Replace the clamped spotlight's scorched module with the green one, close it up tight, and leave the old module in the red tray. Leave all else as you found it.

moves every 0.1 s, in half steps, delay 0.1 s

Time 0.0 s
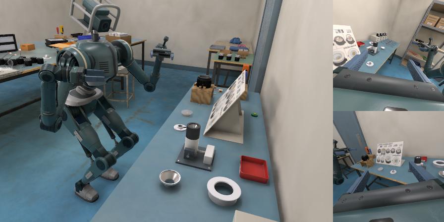C524 R435566488596508525526496403110e364631497 L496561582503507400400494496110e477628654

hold
R500496500 L500496500
R500484500e500484500 L500484500e500484500
R500468500e501468502 L500468500e498468501
R500456500e500456500 L500456500e500456500
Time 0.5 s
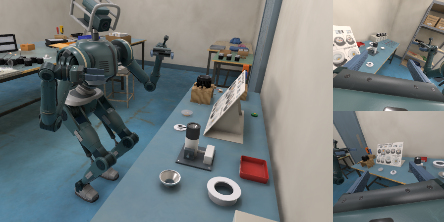C524 R435563488596508525526496403110e364628496 L496557582503507400400494496110e477624654

R500448500e500450491 L500448500e508450499
R500446500e499450489 L500446500e511448499
R500454500e500456496 L500454500e504456500
R500460500e501460502 L500460500e498460501
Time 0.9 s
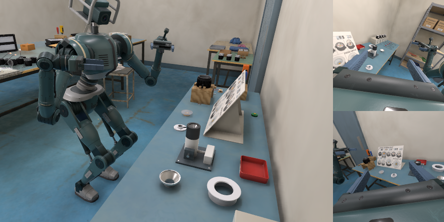C524 R435553488596508525526496403110e364620495 L496547582503507400400494496110e478616654

R500458500e501458502 L500458500e497458499
R500458500e499458503 L500458500e497458499
R500458500e499458503 L500458500e497458499
R500460500e499460503 L500460500e496460502
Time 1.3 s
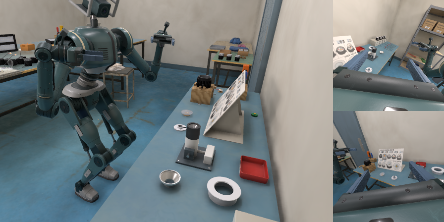C524 R435543488596508525526496403110e364609495 L496537582503507400400494496110e478605654

R500466500e500462509 L500466500e492464501
R500480500e501476513 L500480500e487476501
hold
hold
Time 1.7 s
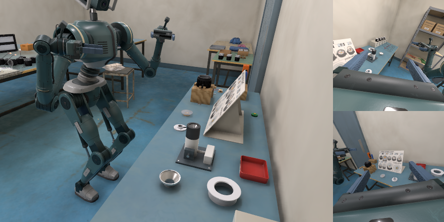C524 R435538488596508525526496403110e364603497 L496533582503507400400494496110e476600654

hold
hold
hold
hold
L507506497503498503500
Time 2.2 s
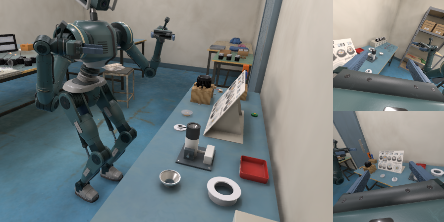C524 R435539488596508525526496403110e364603497 L496533582503507400400494496110e477600654

L520520495510492507500e506490523
L536536492518484510500e509482544
L554552493524478513500e511474559
L567568498529472515500e511466568
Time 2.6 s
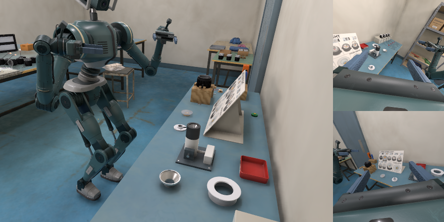C524 R435538488596508525526496403110e364603497 L501538580510516402401489488110e478598658

L578584508534466517500e510458579
L588594524536460517500e506450585
L593600541534456513500e501444585
L591600560535456508500e496442583
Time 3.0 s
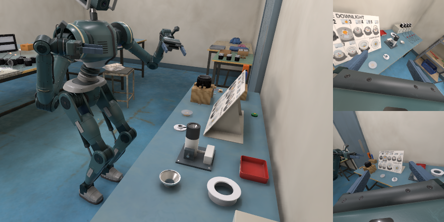C524 R435539488596508525526496403110e364603497 L521558584534544417412485455110e480587679

L587594575534456507500e493440576
L577582582530460504500e490440566
L565566580525466502500e489448553
L550552572520472500500e488458541
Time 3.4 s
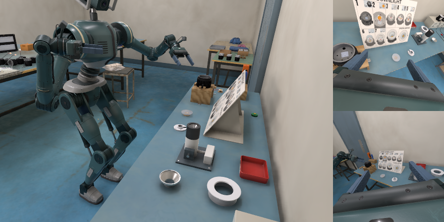C524 R435538488596508525526496403110e364603497 L536575598552560439427493432110e479578690

L534534555514480498500e491470528
L516518530508490499500e494484516
hold
hold
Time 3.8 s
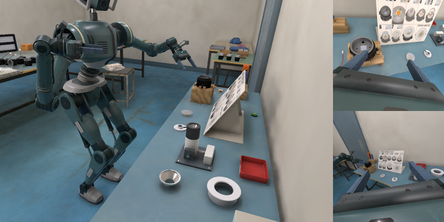C524 R435538488596508525526496403110e364603497 L543581607559564451436500423110e476571697

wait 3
L500500500 B500501499
B501504498
B503507496
B504510494
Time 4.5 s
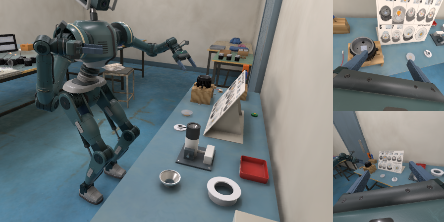C524 R435538488596508525526496403110e364603497 L543581607559564451436500423110e477571697

B506514491
B507517489
B508520488
B509523487
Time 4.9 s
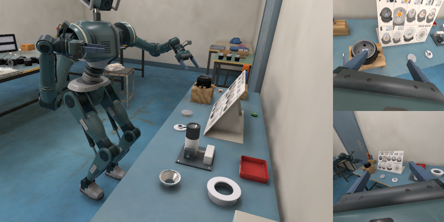C524 R437538491597508523523496403110e366603502 L548581608558564449434500425110e484571699

B510526485
B511529482
B512531481
B513532480
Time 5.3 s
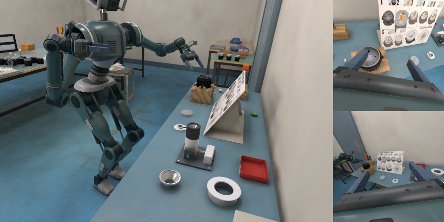C524 R441538498598508518518496402110e371603514 L558581609555564446430500428110e500571704

B514534479
B514536478
B515538477
B515538477
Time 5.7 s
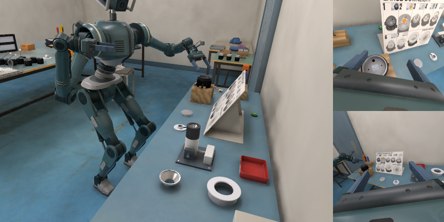C524 R446538506599508512512496401110e378603526 L569581609551564443426500433110e519571707

B516539476
B516540476
B517541475
B516540476
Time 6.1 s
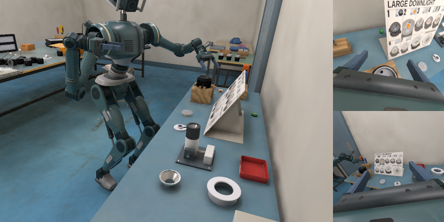C524 R452538513600507505506496400110e384603536 L581581609548564440422500438110e534571710

B516539476
B516539476
B515538476
B515537477
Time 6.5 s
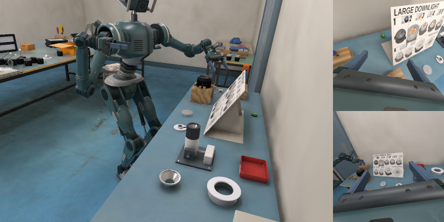C524 R459538522600508498499496400110e393603549 L595581607543564437418500443110e555571711

B514536478
B513534480
B512532481
B512529482
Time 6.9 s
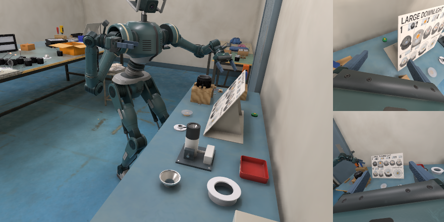C524 R466538529599508492492496400110e402603561 L607581605539564434414500449110e574571712

B511526484
B510524485
B508522487
B507519489
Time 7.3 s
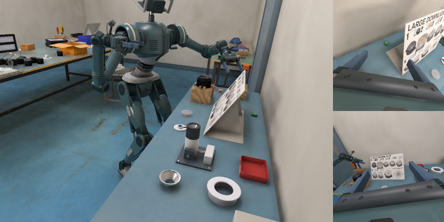C524 R472538533599508487487496401110e409603568 L616581603536564432412500453110e589571711

B506515491
B505512493
B503509494
B502505496
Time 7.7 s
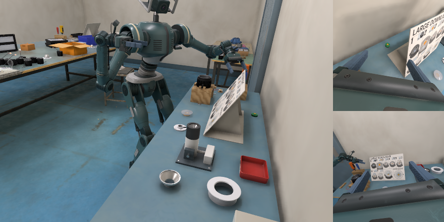C524 R475538536598508484485496401110e413603573 L622581602534564431410500456110e597571710

hold
hold
hold
hold
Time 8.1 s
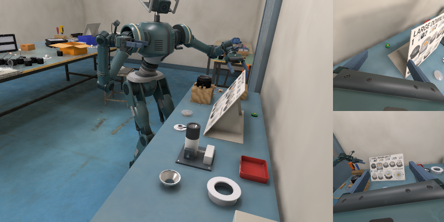C524 R475538536598508484484496401110e414603574 L622581601533564431410500456110e599571710

hold
L502502499500500500460
L505518498500502500460
L510538493500504500460
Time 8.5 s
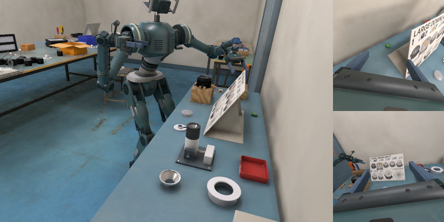C524 R475538537598508484484496401110e414603574 L623581601533564431410500456100e599571710

L516560486500506500463
L520576480500506500500
L523584474500508500500
L527586468500508500500
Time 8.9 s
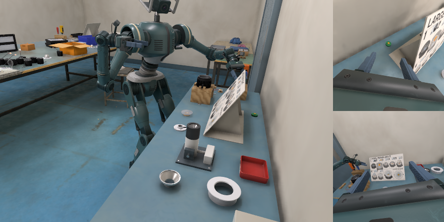C524 R475538537598508484484496401110e414603574 L627597597530564429408500461059e597577708

L528584461500508500500
L527578453500508500500
L527572448499508498500
L525566445499508498500
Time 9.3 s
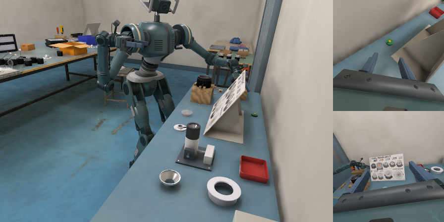C524 R475538537598508484484496401110e414603574 L633613587525564428406500467058e595584698

L525556440500506500500
L525548438500506500500
L523542435500506500500
L523538435500504500500
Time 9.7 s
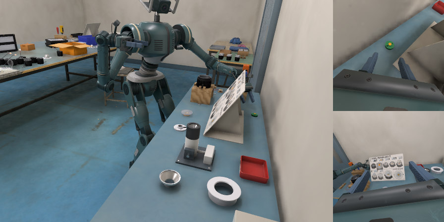C524 R475538537598508484484496401110e414603574 L637623576522564426404500471058e594588687

L518528443500504500500
L514518458
L508506479
hold
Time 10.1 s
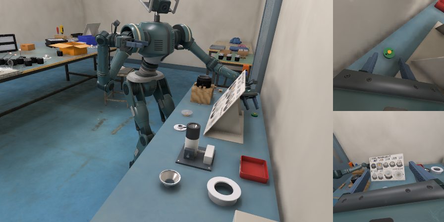C524 R475538537598508484484496401110e414603574 L640629565520564426403500474058e593588672

hold
hold
L501504493500500500503
L503510483502500499492
L505516472
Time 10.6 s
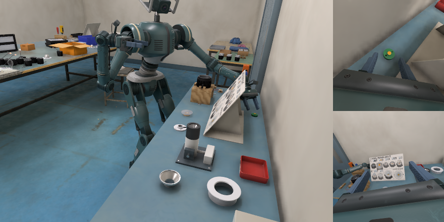C524 R475538537598508484484496401110e414603574 L641629564520564426403500474061e593588670

L507520468
L505520473
L504516480
hold
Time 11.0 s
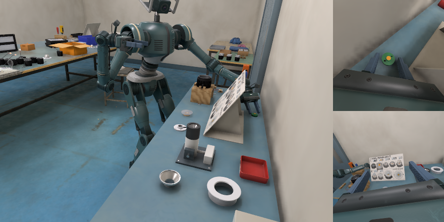C524 R475538537598508484484496401110e414603574 L642633558520565426403500474050e591587661

L501502497
hold
L500500500500500500483
L500500500
hold
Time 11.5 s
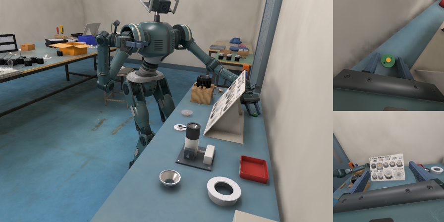C524 R475538537598508484484496401110e414603574 L642634557520565426403500474050e590587660

hold
hold
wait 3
L499488507
L495476518
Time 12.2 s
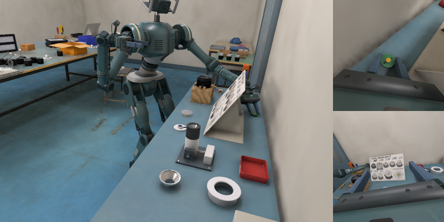C524 R475538537598508484484496401110e414603574 L642634557520565426403500474037e591587661

L489466543
L482464566498498501500
L478462582
L475460586
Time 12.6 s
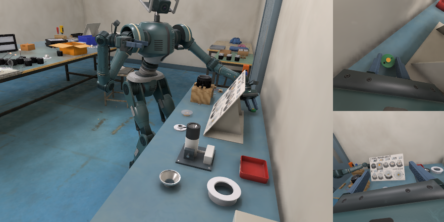C524 R475538537598508484484496401110e414603574 L639627568521564426404500473037e594588678

L472456583500500500500
L467452577
L457444564
L446436551501504502500
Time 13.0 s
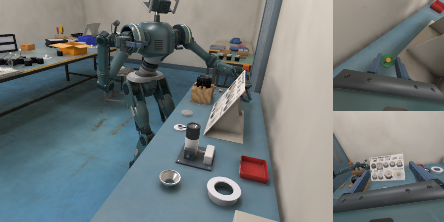C524 R475538537598508484484496401110e414603574 L633617585522564427404501472037e595584698

L437426540499508503500
L431420532498510501500
L423412524500510500500
L418408518501510502500
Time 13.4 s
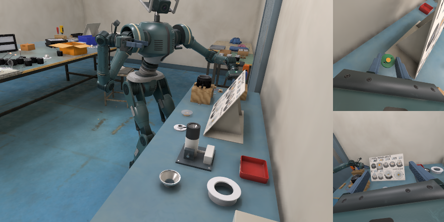C524 R475538537598508484484496401110e414603574 L620602593518564425403501477037e597576709

L421412510501510502500
L426420507498510501500
L443436504498510501500
L460456503
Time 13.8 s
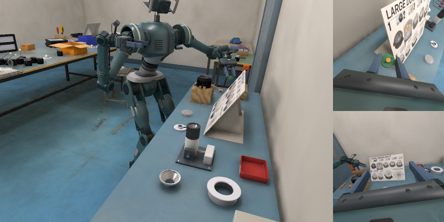C524 R475538537598508484484496401110e414603574 L605586596514564425402500483037e598572710

L478476499500504500500
hold
hold
hold
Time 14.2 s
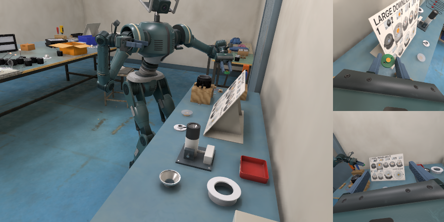C524 R475538537598508484484496401110e414603574 L600580597511564424401500486037e599571709

hold
B501498500
B501496501
B502494502
B503492502
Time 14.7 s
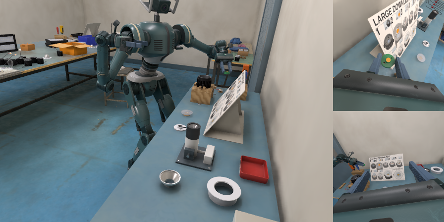C524 R475538536598508484484496401110e414603573 L599580596511564424401500486037e599571708

B503490502
B504488503
B505486503
B506485504
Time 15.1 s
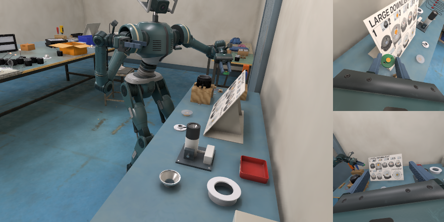C524 R474538532599508484485496401110e412603569 L597580593512564424401500485037e596571706

B506483504
B506481505
B507479505
B508477505
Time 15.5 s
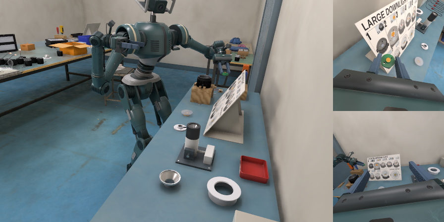C524 R471538525599508486486496401110e409603562 L594580587513564424401500484037e592571700

B509475506
B509474506
B509473507
B510471507
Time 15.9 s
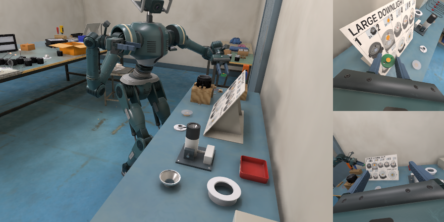C524 R468538514599508488488496401110e405603548 L589580579514564425402500482037e584571691

B511469507
B511468507
B511467508
B512466509
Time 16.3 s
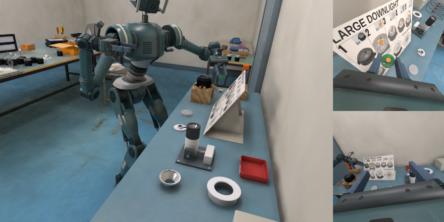C524 R464538502599508490490496401110e401603538 L585580570516564425402500480037e578571683

B513464509
B513463508
B513463508
B513463509
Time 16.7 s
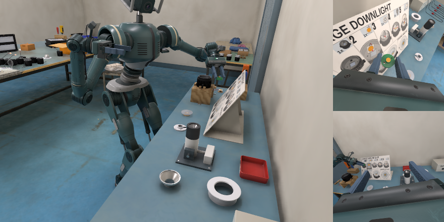C524 R460538486599508492493496400110e395603518 L578580557518564425403500477037e568571669

B514461510
B514460510
B514459510
B514459510
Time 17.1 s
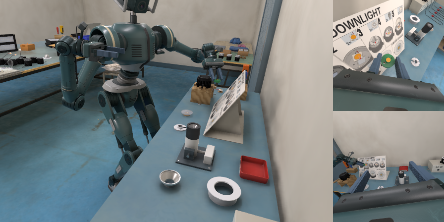C524 R456539472600508495495496400110e392603505 L573580546520564426403500475037e561571659

B515459510
B515459510
B515458510
B514458510
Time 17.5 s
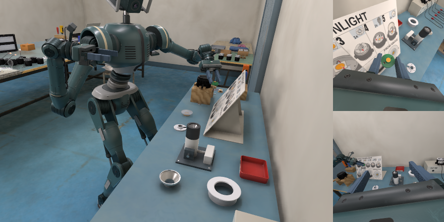C524 R452538453600508498499496400110e386603481 L567580531522564427404500472037e550571642

B514458510
B514459509
B515458510
B515458510
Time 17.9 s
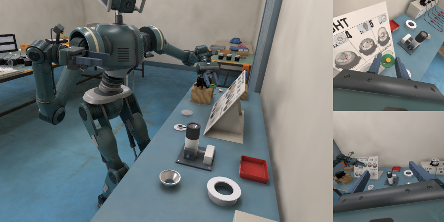C524 R449538439600508501501496400110e383603467 L562580519524564427405500469037e543571631

B515459510
B514459510
B514460509
B514460509
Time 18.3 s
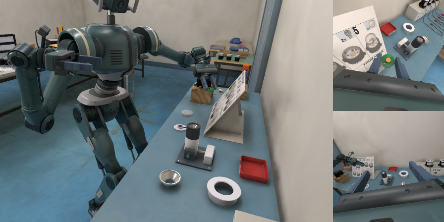C524 R446538419600508504504496400110e379603443 L556580503526564428406500466037e532571613

B514461509
B513462510
B513463509
B513464508
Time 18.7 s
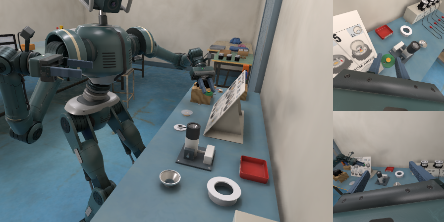C524 R445539405600508506507496400110e377603430 L552580492528564429407500464037e527571603

B512465508
B512466508
B511468508
B511468508
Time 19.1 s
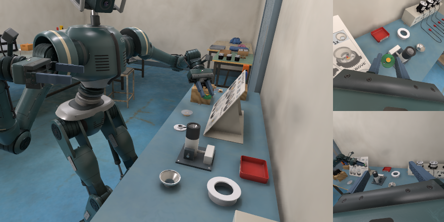C524 R443538391599508509509496401110e374603414 L548580480530564429408500462037e521571591

B511469508
B510471507
B509473506
B509475506
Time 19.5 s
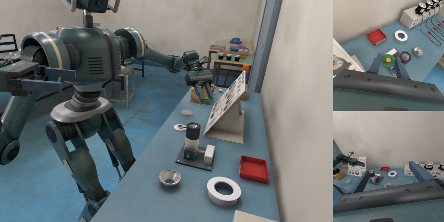C524 R442539379599508511511496401110e373603399 L546580470531564430409500460037e515571579

B509476506
B508478505
B507479505
B506481505
